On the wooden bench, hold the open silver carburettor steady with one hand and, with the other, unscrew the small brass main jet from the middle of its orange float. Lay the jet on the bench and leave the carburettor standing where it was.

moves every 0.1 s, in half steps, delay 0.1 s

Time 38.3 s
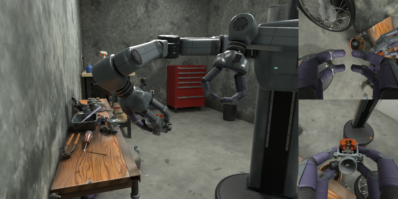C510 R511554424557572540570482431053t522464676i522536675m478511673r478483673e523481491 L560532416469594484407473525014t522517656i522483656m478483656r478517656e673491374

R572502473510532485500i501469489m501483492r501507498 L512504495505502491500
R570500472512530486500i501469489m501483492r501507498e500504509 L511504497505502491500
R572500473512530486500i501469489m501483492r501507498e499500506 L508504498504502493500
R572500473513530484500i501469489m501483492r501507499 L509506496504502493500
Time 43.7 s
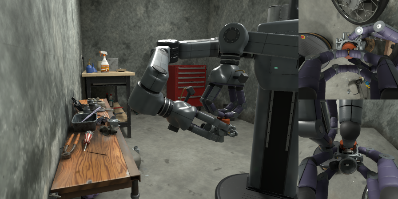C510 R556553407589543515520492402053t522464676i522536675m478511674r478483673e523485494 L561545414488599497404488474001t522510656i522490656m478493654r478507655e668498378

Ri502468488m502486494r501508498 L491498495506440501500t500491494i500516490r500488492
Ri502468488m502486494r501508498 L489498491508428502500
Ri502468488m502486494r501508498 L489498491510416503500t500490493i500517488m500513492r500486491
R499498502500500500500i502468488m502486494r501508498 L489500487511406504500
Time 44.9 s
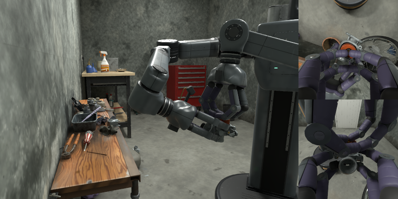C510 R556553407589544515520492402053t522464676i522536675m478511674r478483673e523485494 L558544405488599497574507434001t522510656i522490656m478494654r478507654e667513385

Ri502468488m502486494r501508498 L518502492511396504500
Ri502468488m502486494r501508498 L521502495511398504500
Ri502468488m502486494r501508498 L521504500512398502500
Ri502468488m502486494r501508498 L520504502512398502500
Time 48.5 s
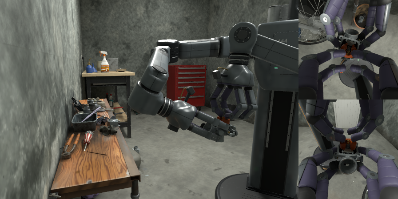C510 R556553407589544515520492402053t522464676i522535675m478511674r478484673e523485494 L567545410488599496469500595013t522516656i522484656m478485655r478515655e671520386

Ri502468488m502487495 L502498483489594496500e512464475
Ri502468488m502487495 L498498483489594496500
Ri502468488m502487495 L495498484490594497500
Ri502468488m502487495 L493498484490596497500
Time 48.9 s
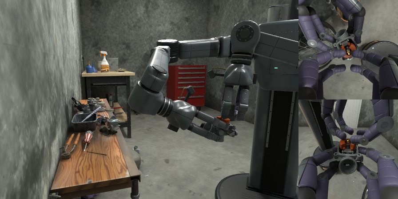C510 R556553407589544515520492402053t522464676i522535675m478511674r478484674e523485494 L567544406488599496548509587013t522516656i522484656m478485655r478515655e674511379

Ri502468488m502487495 L490496485489596496500
Ri502468488m502487495 L485496490488596498500
Ri502468488m502487495 L485498494489596499500
Ri502468488m502487495 L484498496490596497500e492466493
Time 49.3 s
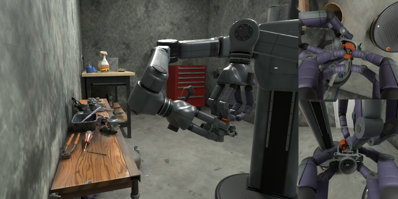C510 R556553407589544515520492402053t522464676i522535675m478511674r478484673e523485494 L564544404488599497594513530013t522516656i522484656m478485655r478515655e673504377

Ri502468488m502487495 L483496498489596496500
Ri502468488m502487495 L483496502488598498500
Ri502468488m502487495 L483498506488600498500
Ri502468488m502487495 L484496507488600498500
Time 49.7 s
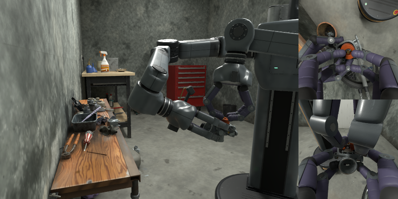C510 R556553407589544515520492402053t522464676i522535675m478511674r478484673e523485494 L560543404488599497589509456013t522516656i522484656m478485655r478515655e670498377

Ri502468488m502487495 L487498511489600496500
Ri502468488m502487495 L490498515489600496500
Ri501468488m502487495 L492498518488600498500e491476500
Ri501468488m502487495 L495498518488600498500e494476499
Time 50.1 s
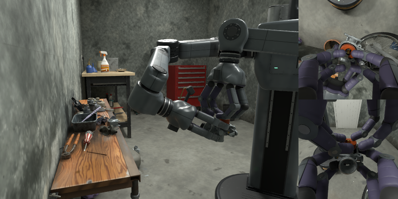C510 R556553407589544515520492402053t522464676i522535675m478511674r478484673e523485494 L557543407488599496533500406013t522516656i522484656m478485655r478515655e668493378

Ri501468488m502487495 L499498518489602496500e496482500
Ri501468488m502487495 L503500520489604496500e498484499
Ri501468488m502487495 L507502520488604498500e502486496
Ri501468488m502487495 L509502516488604498500e502486496
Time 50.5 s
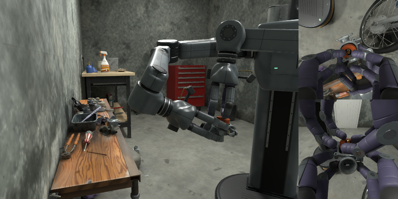C510 R556553407589544515520492402053t522464676i522535675m478511674r478484674e523485494 L557543411488599497465493407013t522516656i522484656m478485655r478515655e667490378

Ri501468488m502487495 L513502514489602496500e507490495
Ri501468488m502487495 L515502510489600496500e507492495
Ri501468488m502487495 L516504509488600498500e511490492
Ri501468488m502487495 L519504506488600498500e515486490
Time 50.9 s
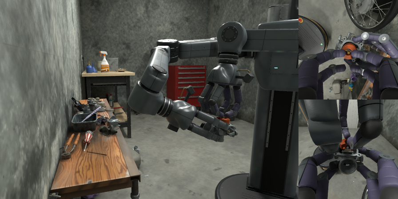C510 R556553407589544515520492402053t522464676i522535675m478511674r478484674e523485494 L560544413488599496409488460013t522516656i522484656m478485655r478515655e668487377

Ri501468488m502487495 L520502502489596496500e514490492
Ri501468488m502487495 L514500499492578498500e514492492
Ri501468488m502487495 L510502499494556499500t500494500i500505500m500504501r500496501
Ri501468488m502487495 L507502499496530498500
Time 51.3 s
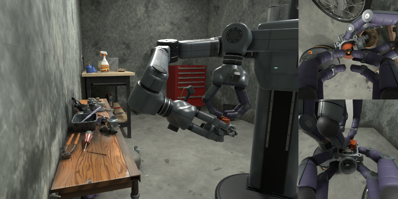C510 R556553407589544515520492402053t522464676i522535675m478511674r478484674e523485494 L563545414488599497404489525013t522516656i522484656m478485655r478515656e671485374

Ri501468488m502487495 L503498499i500505499m500505500r500495500
Ri501468488m502487495 Lt500499500i500505500m500505500r500494500
Ri501468488m502487495 Lt500501500i500505500m500505500r500494500
Ri501468488m502487495 Lt500500499i500502500m500502500r500498500
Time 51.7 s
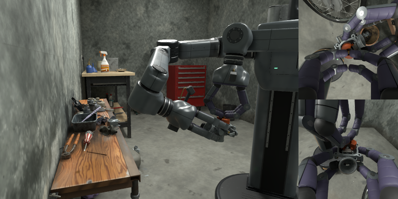C510 R556553407589544515520492402053t522464676i522535675m478511674r478484674e523485494 L564545414488599497406490533002t522512657i522490656m478491656r478508656e672484374

Ri501468488m502487495 Lt500497497i500504497m500504497r500497497
Ri501468488m502487495 Li500503497
Ri501468488m502487495 Lt500495498i500504497m500505497r500496497
Ri501468488m502487495 Li500505497r500495498
Ri501468488m502487495 Li500506496m500505497r500495497
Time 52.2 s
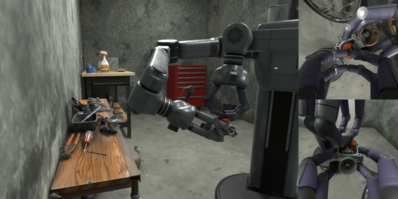C510 R556553407589544515520492402053t522464676i522535675m478511674r478484674e523485494 L564545414488599497406490532001t522511655i522491656m478492655r478508655e672484374

Ri501468488m502487495 Li500508496m500506497r500494497
Ri501468488m501487495 Lt500495497i500509495r500493496
Ri501468488m501487495 L499500502500494500500m500507496
Ri501468488m501487495 L495500502504470502500t501494497i500510494m500508496r500492496
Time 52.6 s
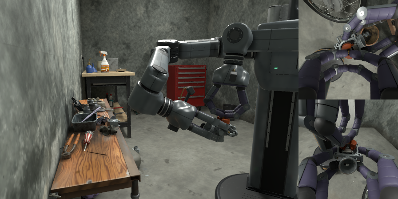C510 R556553407589544515520492402053t522464676i522535675m478511674r478484674e523485494 L564545414488599496406490532001t522510656i522490656m478493655r478507655e672484374

Ri501468488m501487495 L490500501508444502500
Ri501468488m501487495 L486498501510422503500t500493497i500512493m500509495r500491495
Ri501468488m501487495 L483498498511406504500
Ri501468488m501487495 L483498493512400502500t500492496i500513492m500510494r500489494e486508508
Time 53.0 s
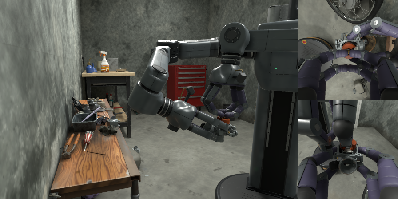C510 R556553407589544515520492402053t522464676i522536675m478511674r478484674e523485494 L561544414488599497404487474001t522510656i522490656m478493655r478507655e669487376

Ri501468488m501487495 L484498491512400502500t500492495i500514491m500511493r500489493e486504508
Ri501468488m501487495 L486498488511398504500
Ri501468488m501487495 L490500485511398504500t500491495i500516490m500513492r500487492
Ri501468488m501487495 L492500482511396504500
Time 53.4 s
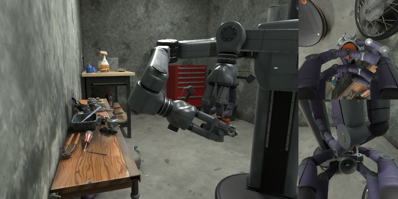C510 R556553407589544515520492402053t522464676i522536675m478511674r478484674e523485494 L557544411488599497451491413001t522510656i522490656m478493655r478507655e667489377

Ri501468488m501487495 L495500481513396505500t500490494i500517488m500514491r500486491
Ri501468488m501487495 L499500481513396505500
Ri501468488m501487495 L503500481512398502500t500490493i500519487m500515490r500485490e505510498
Ri501468488m501487495 L508502482512400502500
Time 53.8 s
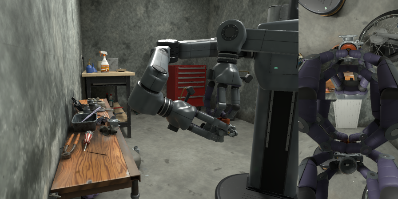C510 R556553407589544515520492402053t522464676i522535675m478511674r478484674e523485494 L557544408488599497519499402001t522510656i522490656m478493655r478507655e667493378

Ri501468488m501487495 L511502483511400504500t500489493i500520486m500516489r500483489
Ri501468488m501487495 L512502486511400504500
Ri501468488m501487495 L516502488511400504500t500488492i500521485m500518488r500482488
Ri501468488m501487495 L518502492511400504500i500522484r500482487
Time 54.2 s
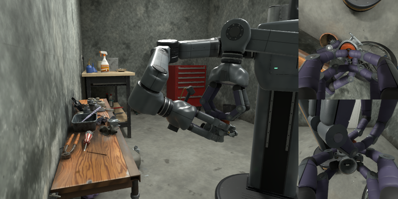C510 R556553407589544515520492402053t522464676i522535675m478511674r478484674e523485494 L559544404488599497582508443001t522510656i522490656m478493655r478507655e669496377

Ri501468488m501487495 L519502495511400504500t500487492m500519487r500481487e515522497
Ri501468488m501487495 L519504499512402502500t500487491i500523482m500520486r500480486
Ri501468488m501487495 L520504502512404502500
Ri501468488m501487495 L518504505510404503500
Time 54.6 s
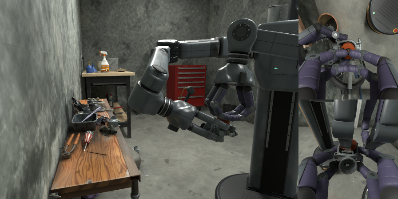C510 R556553407589544515520492402053t522464676i522535675m478511674r478484674e523485494 L563544403488599497598512517001t522510656i522490656m478494654r478507655e673502377

Ri501468488m501487495 L516502509510404503500
Ri501468488m501487495 L514502512511404504500
Ri501468488m501487495 L513504514512404502500e503528511
Ri501468488m501487495 L512502516511404501500e499528513
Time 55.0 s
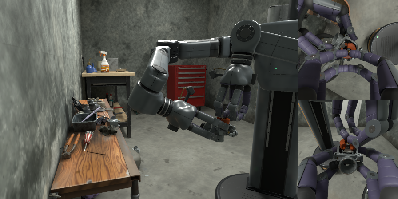C510 R556553407589544515520492402053t522464676i522535675m478511674r478484674e523485494 L566544405488599497560510579001t522510656i522490656m478494654r478507655e674509379

Ri501468488m501487495 L506502517510404503500e495532518
Ri501468488m501487495 L503502520511404504500e491532520
Rt500525492i501468488m501487495 L498502520512404502500
L497502519512402502500
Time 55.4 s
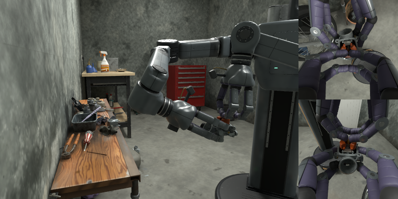C510 R556553407589544515520492402053t522464676i522535675m478511674r478484674e523485494 L567545410488599497481501598001t522510656i522490656m478494654r478507655e673517384

L495500518510408503500e486522522
L493500512508426502500e491496504
L495500509506450501500t500492495i500515490m500512493r500488493e494492499
Ri501468488m501487495 L498500504504476500500t500499499i500503499m500503499r500497499e497498501
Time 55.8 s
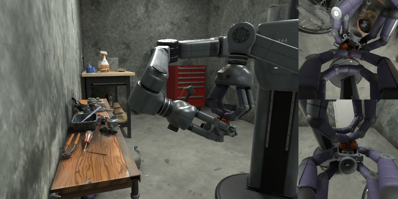C510 R556553407589544515520492402053t522464676i522536675m478511674r478484674e523485494 L566545412488599496434495575001t522510656i522490656m478494654r478507655e671519386

Ri501468488m501487495 Lt500501500i500499500m500499500r500501500
Ri501468488m501487495 L500500500500500500500t500503500i500497500m500498500r500502500
Ri501468488m501487495 Lt500504500i500495500m500497499r500503499
Ri501468488m501487495 Lt500506500i500494500m500494499r500506499
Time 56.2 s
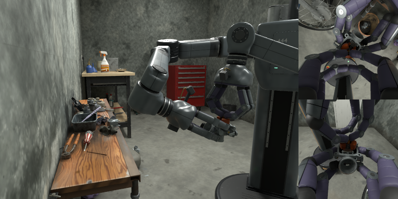C510 R556553407589544515520492402053t522464676i522536675m478511674r478484674e523485494 L566545412488599497429494571004t522512656i522489656m478491655r478509655e670519386

Ri501468488m501487495 Lt500503500i500496500m500494500r500506500
Ri501468488m501487495 Li500498500m500495501r500505501
Ri501468488m501487495
Ri501468488m501487495
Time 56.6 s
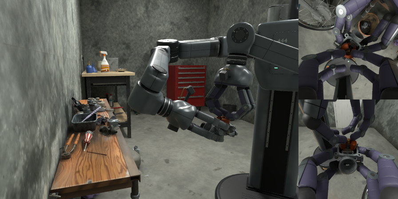C510 R556553407589544515520492402053t522464676i522536675m478511674r478483674e523485494 L566545412488599497430494571012t522516656i522484656m478485655r478515655e670519386

Ri501468488m501487495 Lm500499501
Ri501468488m501487495
Ri501468488m501487495
Ri501468488m501487495
Ri501468488m501487495
Ri501468488m501487495 L503500499498510499500
Ri501468488m501487495 L505498496496534500500
Ri501468488m501487495 L508498490492560498500
Ri501468488m502487495 L508498486490582497500
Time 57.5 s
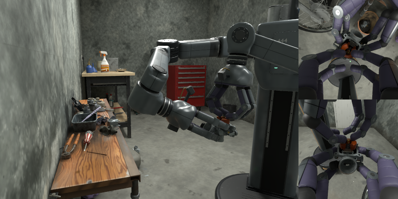C510 R556553407589544515520492402053t522464676i522536675m478511674r478483674e523485494 L566545412488599497438495579012t522516656i522484656m478485656r478515656e671518385

Ri501468488m502487495 L507496483490596497500
Ri501468488m502487495 L504498484490598497500e514464474
Ri501468488m502487495 L501498482488596498500
Ri501468488m502487495 L496496482488596498500
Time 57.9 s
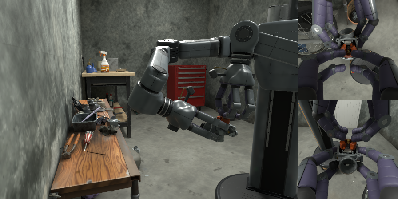C510 R556553407589544515520492402053t522464676i522536675m478511674r478483674e523485494 L567544408488599497512505599012t522516656i522484656m478485656r478515656e675510379

Ri501468488m502487495 L493498484490596497500
Ri502468488m502487495 L490498485490596497500
Ri502468488m502487495 L489498487488596498500
Ri502468488m502487495 L487498491488596498500e493464492
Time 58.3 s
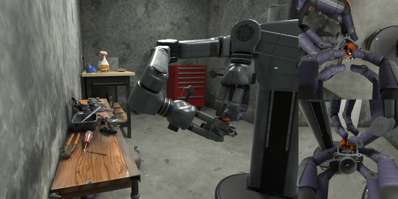C510 R556553407589544515520492402053t522464676i522536675m478511674r478483674e523485494 L566544405488599497569511571012t522516656i522484656m478485656r478515656e675505377

Ri502468488m502487495 L483496493489596496500
Ri502468488m502487495 L483496498489596496500
Ri502468488m502487495 L483496502489596499500
Ri502468488m502487495 L485496503489596499500
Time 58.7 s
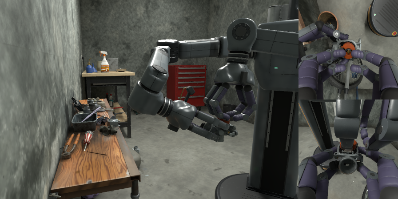C510 R556553407589544515520492402053t522464676i522536675m478511674r478483674e523485494 L562544403488599497599512504012t522516656i522484656m478485656r478515656e672498376

Ri502468488m502487495 L485496506488596498500
Ri502468488m502487495 L485498510489596496500
Ri502468488m502487495 L486498513489598496500e486478504
Ri502468488m502487495 L490498515488600498500e490476501
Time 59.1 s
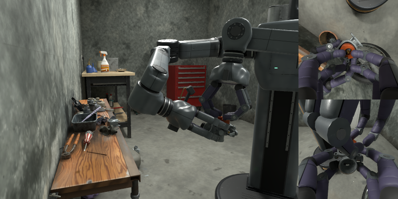C510 R556553407589544515520492402053t522464676i522536675m478511674r478484674e523485494 L559543405488599497576507435012t522516656i522484656m478485656r478515656e670494377

Ri502468488m502487495 L493498517488600498500e493478501
Ri502468488m502487495 L497500519488602498500
Ri502468488m502487495 L500500521489604496500
Ri502468488m502487495 L503500520489604496500
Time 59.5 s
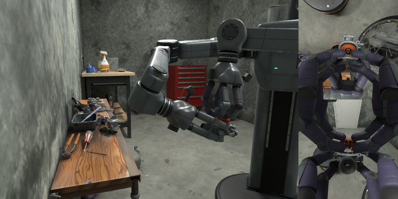C510 R556553407589544515520492402053t522464676i522536675m478511674r478484674e523485494 L557543408488599497508498400012t522516656i522484656m478485656r478515656e667489377

Ri502468488m502487495 L508502518488604498500
Ri502468488m502487495r501508498 L512502516488604498500e505486496
Ri502468488m502487495r501508498 L514502512488602498500e508482493
Ri502468488m502487495r501508498 L515502510488600498500e508484493
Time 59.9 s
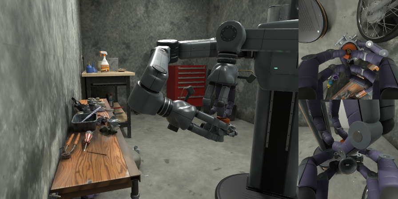C510 R556553407589544515520492402053t522464676i522536675m478511674r478484674e523485494 L558543413488599497427489433012t522516656i522484656m478485656r478515656e668486376

Ri502468488m502487495r501508498 L518504508489600496500
Ri502468488m502487495r501508498 L518502505489600496500
Ri502468488m502487495r501508498 L517502502490590497500
Ri502468488m502487495r501508498 L514502499492572498500
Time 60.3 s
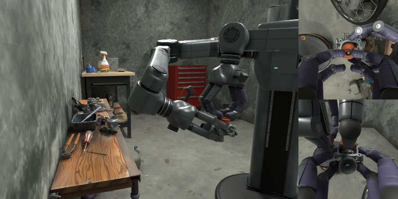C510 R556553407589544515520492402053t522464676i522536675m478511674r478484674e523485494 L562544414488599497401488494012t522516656i522484656m478485656r478515656e670484375

Ri502468488m502487495r501508498 L510502499494548499500t500495500i500505500m500505500r500495500
Ri502468488m502487495r501508498 L504500500496522500500
Ri502468488m502487495r501508498 Lt500495500i500505500m500505500
Ri502468488m502487495r501508498 Lt500496500i500506500m500505500r500495500
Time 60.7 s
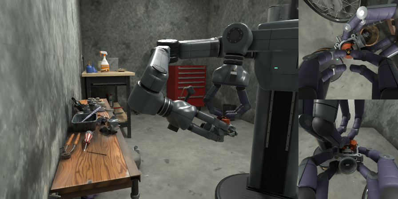C510 R556553407589544515520492402053t522464676i522536675m478511674r478484674e523485494 L564545414488599496406490533004t522511656i522488656m478488656r478511656e672484374

Ri502468488m502487495r501508498 Lt500499500i500506499m500505500r500495500
Ri502468488m502487495r501508498 Lt500501500i500501499m500502500r500498500
Ri502468488m502487495r501508498 Lt500498497i500505496m500504497r500497497
Ri502468488m502487495r501508498
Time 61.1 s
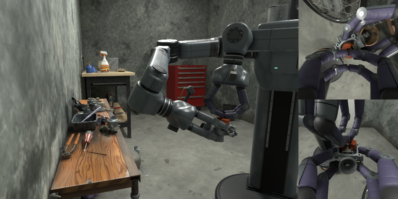C510 R556553407589544515520492402053t522464676i522536675m478511674r478484674e523485494 L564544414488599496406490532001t522511656i522490656m478492656r478508656e672484374

Ri502468488m502487495r501508498 Lt500496498i500506497m500505497r500496497
Ri502468488m502487495r501508498 Lr500496498
Ri502468488m502487495r501508498 Lt500495498i500507497m500505497r500495498
Ri502468488m502487495r501508498 Li500508496m500506497r500494498
Ri502468488m502487495r501508498 Lt500495497i500509495r500494497
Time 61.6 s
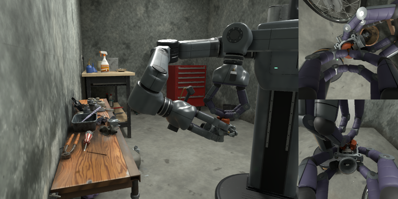C510 R556553407589544515520492402053t522464676i522536675m478511674r478484674e523485494 L564544414488599496406490532001t522510656i522490656m478493655r478508655e672484374

Ri502468488m502487495r501508498 L498500499503488499500t500494497i500510495m500507496r500493497
Ri502468488m502487495r501508498 L495500502506464501500e491498504
Ri502468488m502487495r501508498 L488500500508438502500t500493496i500511493m500508495r500492495
Ri502468488m502487495r501508498 L484498500510416503500
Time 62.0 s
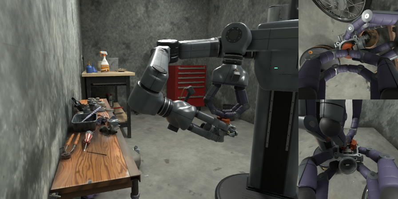C510 R556553407589544515520492402053t522464676i522536675m478511674r478484674e523485494 L562544414488599497401488506001t522510656i522490657m478493655r478507655e670484375

Ri502468488m502487495r501508498 L483498498511402504500i500513492m500510494r500491494
Ri502468488m502487495r501507498 L483498493511400504500t501492495i500514492r500490494
Ri502468488m502487495r501507498 L484498491511400504500m500511494r500489494e486508508
Ri502468488m502487495r501507498 L487498486513398505500t500491495i500515491m500512493r500489494e490508506
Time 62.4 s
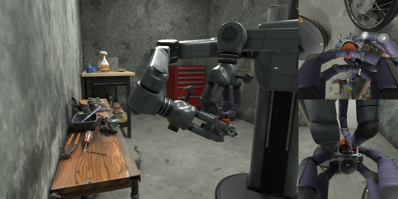C510 R556553407589544515520492402053t522464676i522536675m478511674r478484674e523485494 L558544413488599496425489435001t522510656i522490657m478493655r478507654e667486377

Ri502468488m502487495r501507498 L491500484513396505500e499512502
Ri502468488m502487495r501507498 L494500483514396503500t500490494i500516490m500513492r500488493e499512502
Ri502468488m502487495r501507498 L496500482512396502500t500490493i500517489r500487492
Ri502468488m502487495r501507498 L499500481511396504500i500518488m500514491
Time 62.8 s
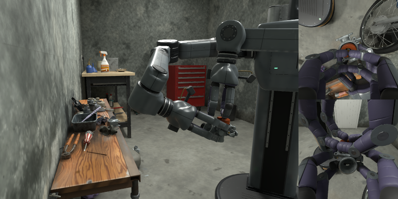C510 R556553407589544515520492402053t522464676i522536675m478511674r478484674e523485494 L557543409489599497495496400001t522510656i522490657m478493655r478507654e667489377

Ri502468488m502487495r501507498 L505500482511398504500t500489493i500519488m500515491r500486492
Ri502468488m502487495r501507498 L508500482511400504500t500489492i500519487m500515490r500485490
Ri502468488m502487495r501507498 L511502483511400504500
Ri502468488m502487495r501508498 L514502487511400504500t500488492i500521486m500516489r500484490e515516494
